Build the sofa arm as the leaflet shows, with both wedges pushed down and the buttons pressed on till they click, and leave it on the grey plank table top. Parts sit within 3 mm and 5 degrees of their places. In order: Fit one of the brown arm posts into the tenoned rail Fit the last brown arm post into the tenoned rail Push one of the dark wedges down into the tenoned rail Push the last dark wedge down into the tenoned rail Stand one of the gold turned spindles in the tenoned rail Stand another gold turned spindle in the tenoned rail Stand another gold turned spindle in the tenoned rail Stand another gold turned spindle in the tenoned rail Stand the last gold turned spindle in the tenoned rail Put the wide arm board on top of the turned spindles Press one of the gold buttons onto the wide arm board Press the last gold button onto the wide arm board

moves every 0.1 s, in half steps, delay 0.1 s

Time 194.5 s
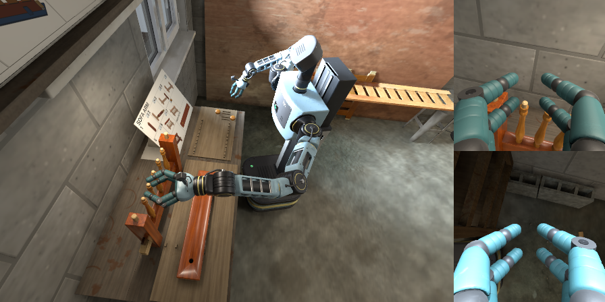C553 R526749571456589493485500599019t518482631i519518631m481517631r481483631e622674584 L449650329401517498496485599042t518530632i519472631m481472631r481529632e568676350

L529540506537488459500
L537554507543484453500m500486499r500514499
L543568507544480449500
L547578509544478447500
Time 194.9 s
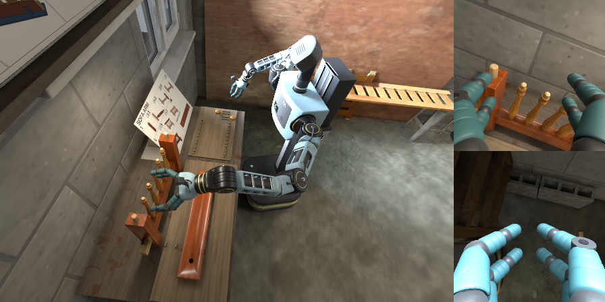C553 R526749571456589493485500599019t518482631i519518631m481517631r481483631e622674584 L453656329406535498486469594096t518557632i519444631m481444632r481556632e569674350

L549584508542474447500
L549586510540472445500
L547586509538468445500
L545584511538466445500
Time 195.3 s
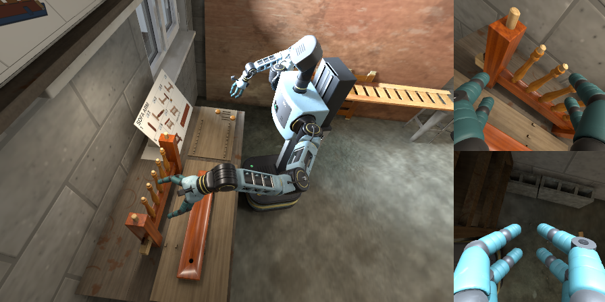C553 R526749571456589493485500599019t518482631i519518631m481517631r481483631e622674584 L461672331423563498460454579099t518558631i519442631m481442631r481558631e569672350

L545584511534464445500
L545586511532462445500
L545590511528460444500
L547594509524456444500
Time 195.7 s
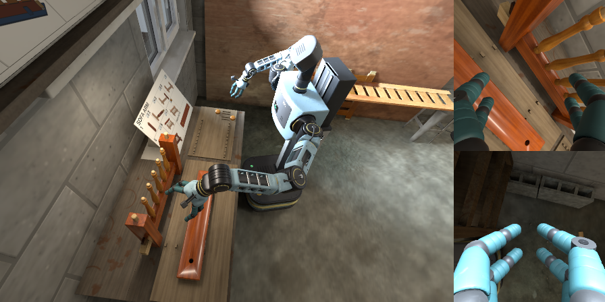C553 R526749571456589493485500599019t518482631i519518631m481517631r481483631e622674584 L469686332445584499432456559099t518558631i519442631m481442631r481558631e565672353

L545596509520456444500
L543594509516456447500
L537586509512458451500
L531576508509462455500
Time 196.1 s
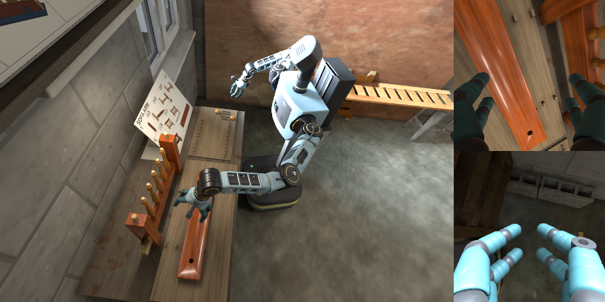C553 R526749571456589493485500599019t518482631i519518631m481517631r481483631e622674584 L476702334473596499410475536099t518558631i519442631m481442631r481558631e560673356

L525564506507466461500
L518552505504472468500
L514544503502478476500
L510534503501484482500
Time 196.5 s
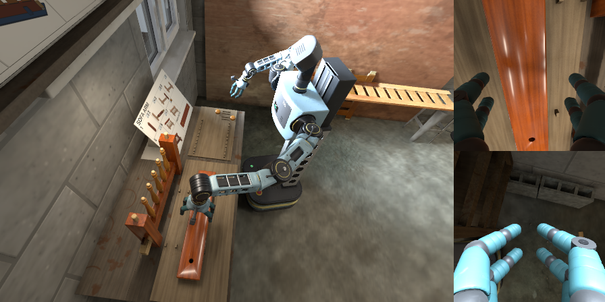C553 R526749571456590493485500599019t518482631i519518631m481517631r481483631e622674584 L480712334492600500402492519099t518558631i519442631m481442631r481558631e554674360

L506524502
L504512502500494494500
hold
hold
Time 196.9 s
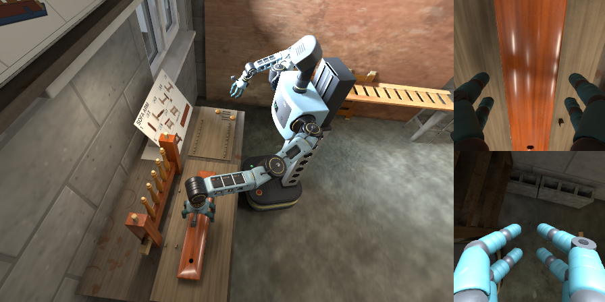C553 R526749571456589493485500599019t518482631i519518631m481517631r481483631e622674584 L481717335500600500401500511099t518558631i519442631m481442631r481558631e550674364

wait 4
L502500500
hold
hold
hold
L500510504
L498520506
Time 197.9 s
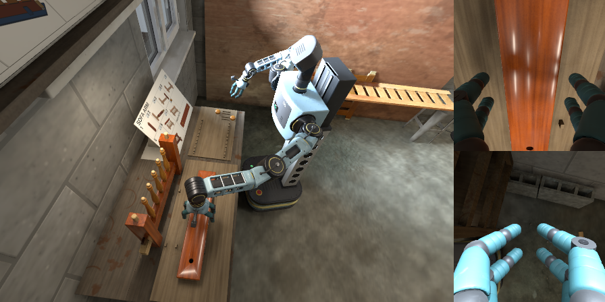C553 R526749571456589493485500599019t518482631i519518631m481517631r481483631e622674584 L481717335500600500401500511099t518558631i519442631m481442631r481558631e550674364

L498532506498500500500
L500536504
L502532502
L502528500
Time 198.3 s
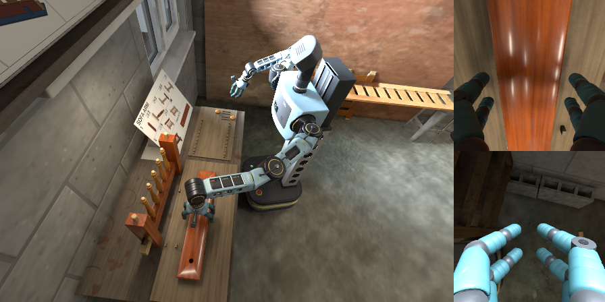C553 R526749571456590493485500599019t518482631i519518631m481517631r481483631e622674584 L480722335500600499401500511099t518558631i519442631m481442631r481558631e551677364

L502516500
hold
hold
hold
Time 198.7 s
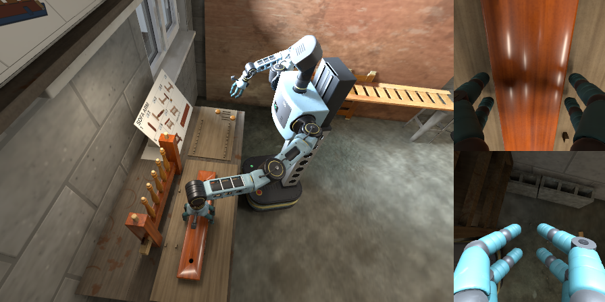C553 R526749571456589493485500599019t518482631i519518631m481517631r481483631e622674584 L480725335500600499401500511099t518558631i519442631m481442631r481558631e551678363

Lt500495500i500506500m500506500r500495500
Lt500489500i500512500m500512500r500489500
Lt500489500i500512500m500512500r500489500
Lt500490500i500510500m500505500r500489500
Lt500502500i500499500m500499500r500501500
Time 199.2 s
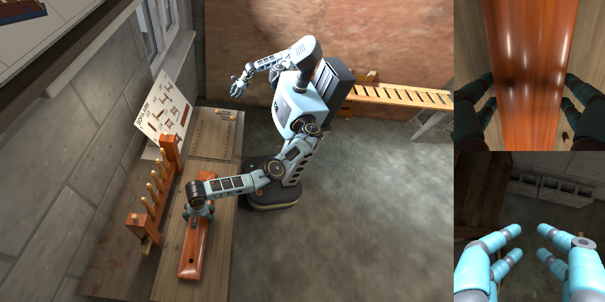C553 R526749571456590493485500599019t518482631i519518631m481517631r481483631e622674584 L480725335500600499401500511081t518548631i519451631m481450631r481548631e551678363

Lt500491500i500516500m500517500r500486500
Lt500480499i500533497m500534497r500470498
Lt500471497i500545492m500545492r500457493
L502496502
L502484502t500472497r500458492
L504468502500500502500
L516454501
L532450500
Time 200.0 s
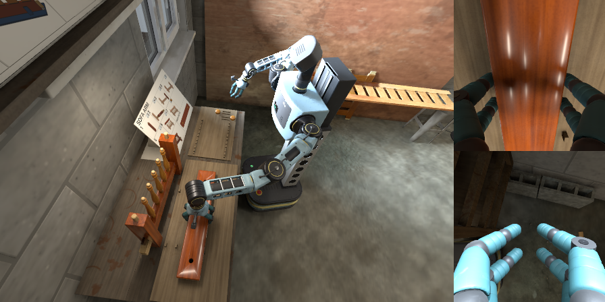C553 R526749570456590493485500599019t518482631i519518631m481517631r481483631e622674584 L480723335500600500401500511078t518547631i519452631m481453631r481547632e552677362

L554458496
L570472495
L576486492
L572494495
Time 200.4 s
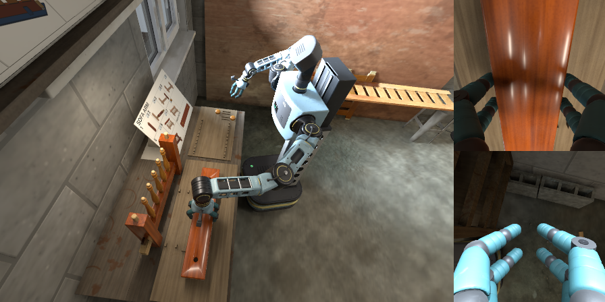C553 R526749571456590493485500599019t518482631i519518631m481517631r481483631e622674584 L488717335499600499401499511078t518547631i519452631m481453631r481547632e563678354

L558496496
L544496497
L528496498
hold
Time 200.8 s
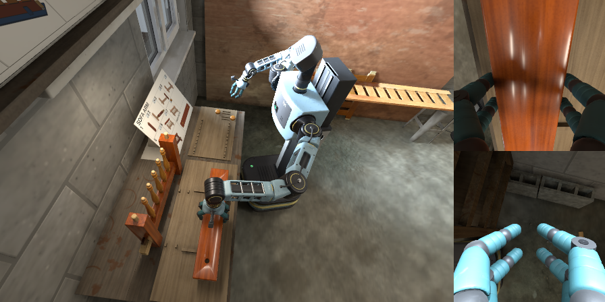C553 R526749570456590493485500599019t518482631i519518631m481517631r481483631e622674584 L497717334499600499401499511078t518547631i519452631m481452631r481547632e571679349

hold
hold
hold
R502498502 L502492502
R502492502 L502486502e500490500
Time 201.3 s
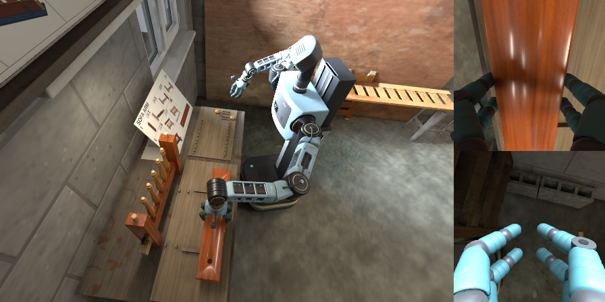C553 R526749570456590493485500599019t518482631i519518631m481517631r481483631e622674584 L498717334499600500401499511078t518547631i519452631m481453631r481547632e571679349

R502482502e498482502 L502476502e500480500
R502472502e498468502 L502466502e500468500
R502460502e496456502 L502456502e500456500
R502450502e496448502 L502446502e498448500
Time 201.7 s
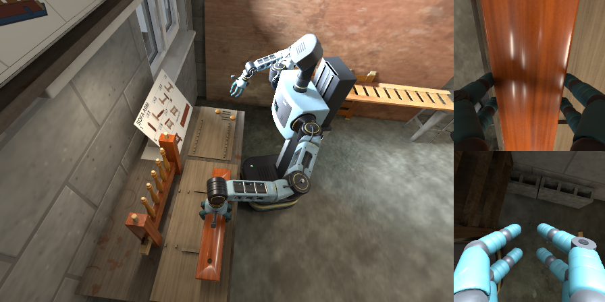C553 R526746571456589493485500599019t518482631i519518631m481517631r481483631e622672584 L498715334499600500401499511078t518547631i519452631m481453631r481547632e572676349

R502438502e498442500 L502434502e498440500
R502430502e500436500 L502424502e496436502
R502428502e502436500 L502422502e496434502
R502430500e500436500 L502426502e498434502
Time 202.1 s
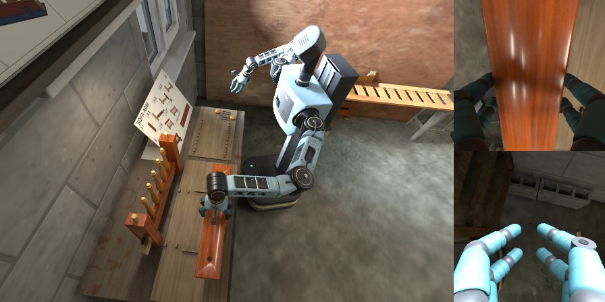C553 R526736571456590494485500599019t518482631i519518631m481517631r481483631e623661584 L498704334499600500401499511078t518547631i519452631m481453631r481547632e571665349

R502432500e500436500 L502428502e498434500
R502440500e500440502 L502434502e498438502
R502438502e498440500 L502432502e498438500
R502442502e498444500 L502436502e498442500
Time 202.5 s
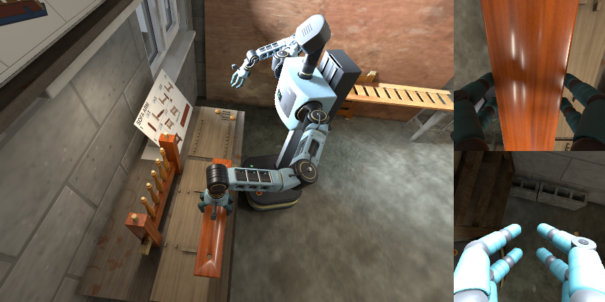C553 R526726570456590493485500599019t518482631i519518631m481517631r481483631e623653584 L498695334499600500401499511078t518547631i519452631m481453631r481547632e571657349

R502446502e498448500 L504442502e498448500
R502454502e498454502 L504450502e498454500
R502450502e498450502 L504446502e498450500
R502446502e498446502 L502440502e498444500
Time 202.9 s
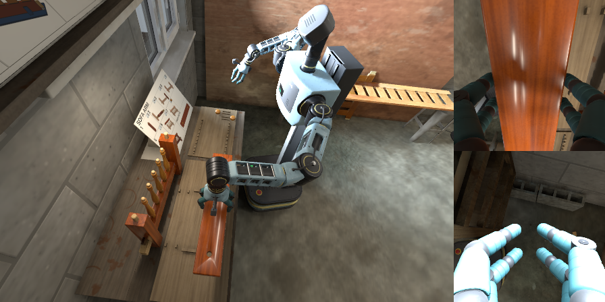C553 R526716570456590493485500599019t518482631i519518631m481517631r481483631e623642584 L498685334499600500401499511078t518547631i519452631m481453631r481547632e571647349

R502440502e498440502 L502434502e498438500
R502440502e498438502 L502434502e498436500
R502438502e498438502 L502434502e498436500
R502440502e498438502 L502436502e498438500
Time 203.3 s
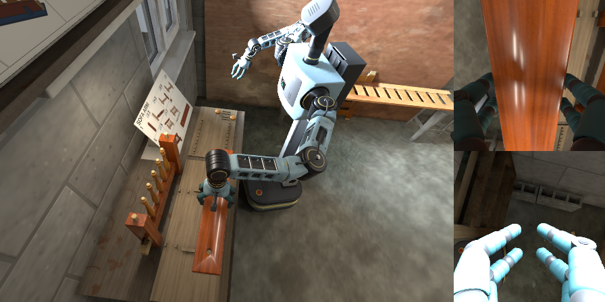C553 R526707570456590493485500599019t518482631i519518631m481517631r481483631e623633584 L498675334499600500401499511078t518547631i519452631m481453631r481547632e571637349

R502438502e498438500 L502434502e498436502
R502442502e498444502 L502438504e498442500
R502442502e498444500 L502436502e498440502
R502442502e498444500 L504438502e498442502
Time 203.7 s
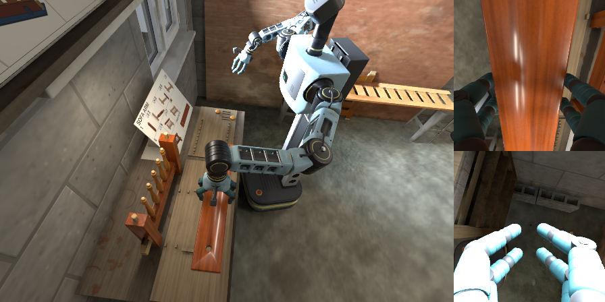C553 R526697570456590493485500599019t518482631i519518631m481517631r481483631e623623584 L498666334499600500401499511078t518547631i519452631m481453631r481547632e571627349

R502446502e500446502 L502440502e500444500
R502446502e498446502 L504440502e498446500
R502444502e498444502 L502438502e498442500
R502442502e498440502 L502438502e498440500
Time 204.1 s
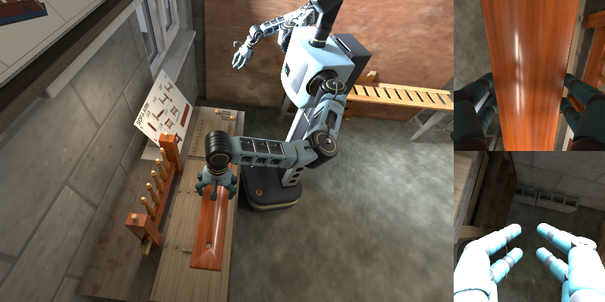C553 R526690570456590493485500599019t518482631i519518631m481517631r481483631e623617584 L498658334499600500401499511078t518547631i519452631m481453631r481547632e571621349

R502448502e496442502 L502442504e500440502
R502456502e494448504 L504452504e500448500
R502468502e496462502 L504462502e498460500
R502478502e498476502 L502474502e500476500
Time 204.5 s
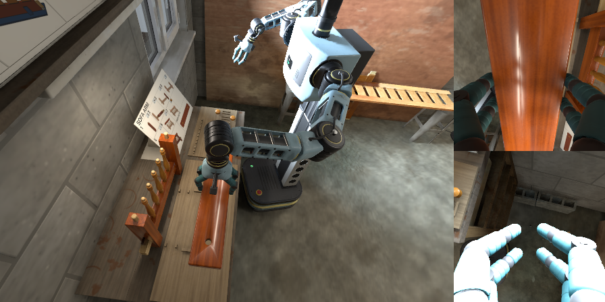C553 R526680570456590493485500599019t518482631i519518631m481517631r481483631e622606584 L498649334499600500401499511078t518547631i519452631m481453631r481547632e572610349

L502486502
L502490502
R502498502
hold
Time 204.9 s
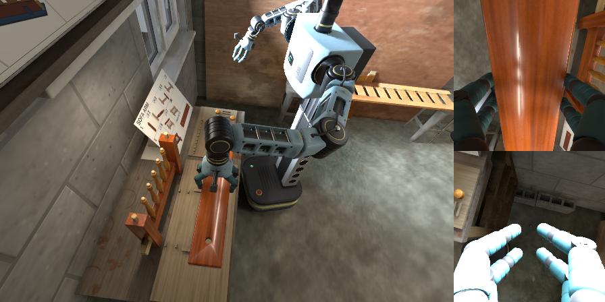C553 R526679570456590493485500599019t518482631i519518631m481517631r481483631e622604584 L498647334499600500401499511078t518547631i519452631m481453631r481547632e572609349

hold
B500501497
B500504487
B500509472
B500514458
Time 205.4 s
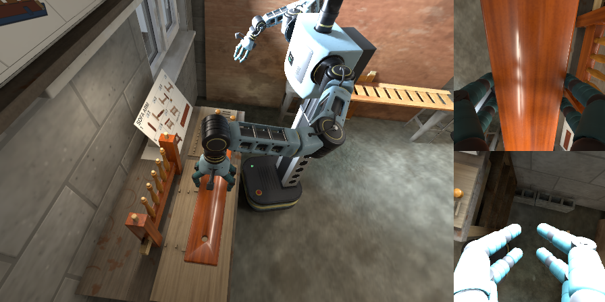C553 R529679572456590494488500599019t518482631i519518631m481517631r481483631e624604584 L495647336499600500401499514078t518547631i519452631m481452631r481547632e570609349

B500518446
B501521436
B501523429
B501524426
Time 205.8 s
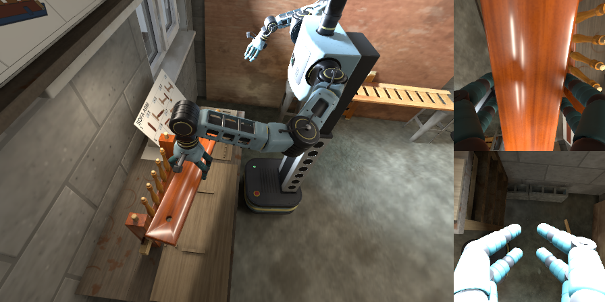C553 R547679576455589502505500600019t518482631i519518631m481517631r481483631e641604573 L474647349499600500405499530078t518547631i519452631m481452631r481547632e553609349

B501524426
B502523428
B501521434
B501518443
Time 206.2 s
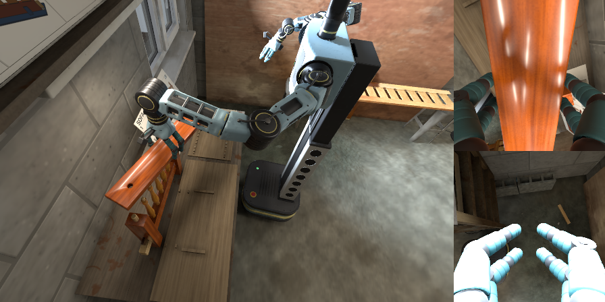C553 R574679576457589512528500596019t518482631i519518631m481517631r481483631e667604549 L449647373499600500414499552078t518547631i519452631m481453631r481547632e522609356

B500515454
B500511467
B500506482
hold
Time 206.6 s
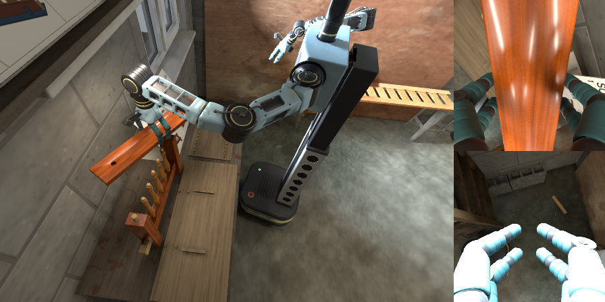C553 R585678574459589517538500593019t518482631i519518631m481517631r481483631e675604538 L440647385499600500420499560078t518547631i519452631m481453631r481547632e512609361

hold
hold
hold
hold
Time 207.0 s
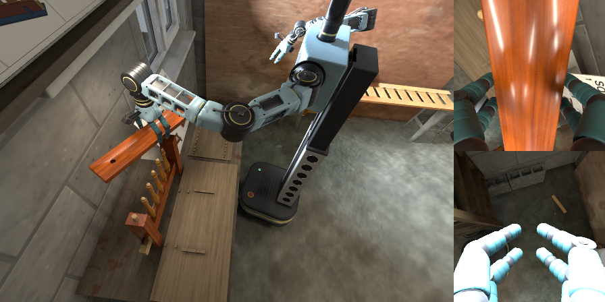C553 R585679575459590517538500593019t518482631i519518631m481517631r481483631e675604538 L440647386499600500420499560078t518547631i519452631m481452631r481547632e512609361

hold
E508499
E531498
E565497
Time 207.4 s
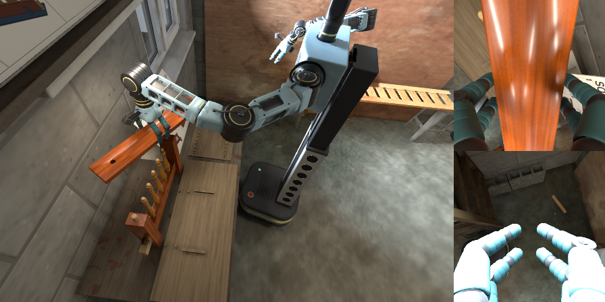C553 R585679575459590517538500593019t518482631i519518631m481517631r481483631e675604538 L440647385499600500420499560078t518547631i519452631m481452631r481547632e512609361

E598496
E620495
E626495
E614496
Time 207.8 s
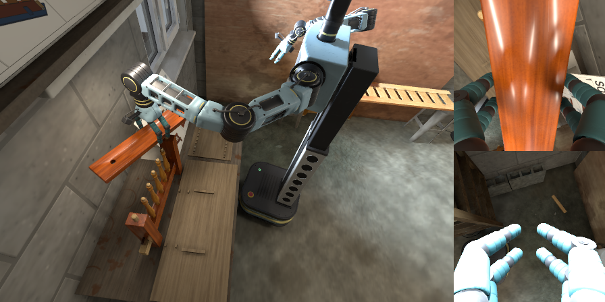C553 R585679575459590517538500593019t518482631i519518631m481517631r481483631e675604538 L440647385499600500420499560078t518547631i519452631m481452631r481547632e512609361

E585497
hold
hold
hold
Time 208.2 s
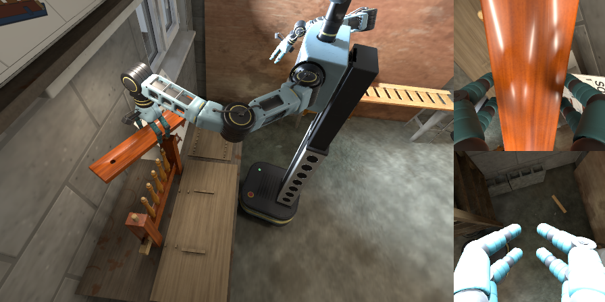C553 R585679575459590517538500593019t518482631i519518631m481517631r481483631e675604538 L440647385499600500420499560078t518547631i519452631m481452631r481547632e512609361

hold
hold
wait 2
L504490487500492500500
L505486470500482500500
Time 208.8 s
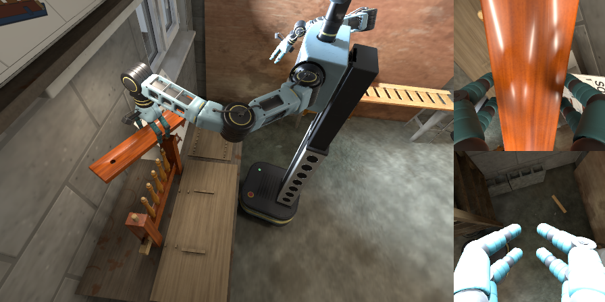C553 R585679575459590517538500593019t518482631i519518631m481517631r481483631e675604538 L440647385499600500420499560078t518547631i519452631m481452631r481547632e512609361

L505488446500472500500
L505494426500464500500
L506502408500458500500
L506508397500454500500
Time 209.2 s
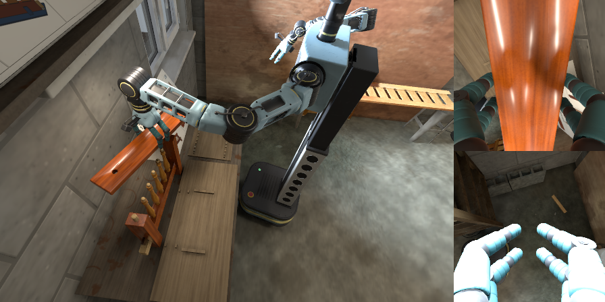C553 R585679575459590517538500593019t518482631i519518631m481517631r481483631e675604538 L441646377500600500412499547078t518547631i519452631m481453631r481547632e513608359

L507514400500456500500
L506518408498460500500
L507524426498466500500
L506528442498472500500
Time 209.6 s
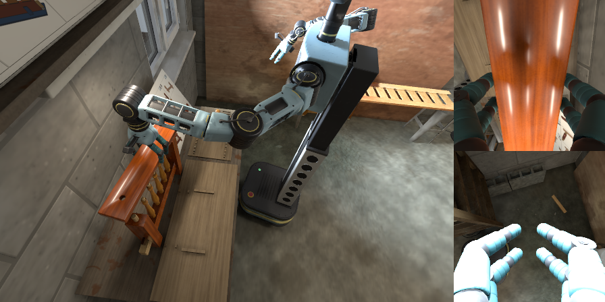C553 R585679575459589517538500593019t518482631i519518631m481517631r481483631e675604538 L441650359500600500403500522078t518547631i519452631m481453631r481547632e517609354

L504528464498478502500
L504526478
L504516490500492502500
hold
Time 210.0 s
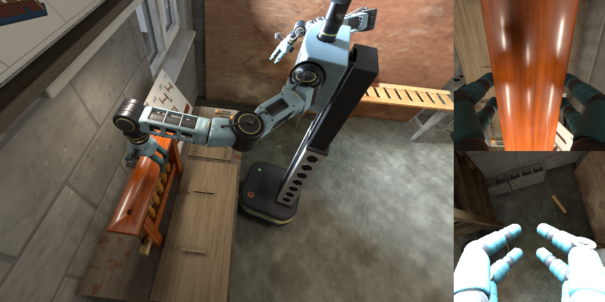C553 R585679575459590517538500593019t518482631i519518631m481517631r481483631e675604538 L441655354500600500401500513078t518547631i519452631m481452631r481547632e518610353

hold
L504494501500500500500
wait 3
L503496505
L503500507
